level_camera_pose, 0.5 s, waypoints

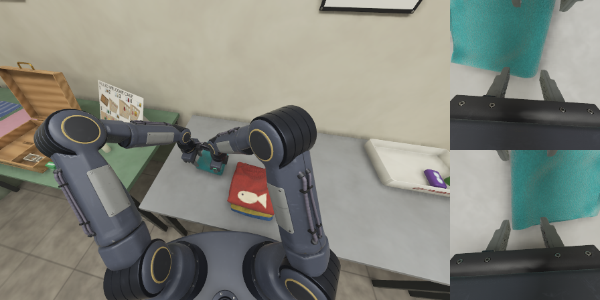R -39 633 427, -9 97 23, 22 -20 95, 49. L -139 633 463, 18 97 16, -23 20 -95, 50. Base. Head 0 50. Camera 709, 0 77 64, 100 0 0
R490658357491597523522480595049 L465658366518597516477520405050 B500500500 E500500

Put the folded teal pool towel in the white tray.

R490670357491597523522479595049 L465670366519597517477521405050 E500499
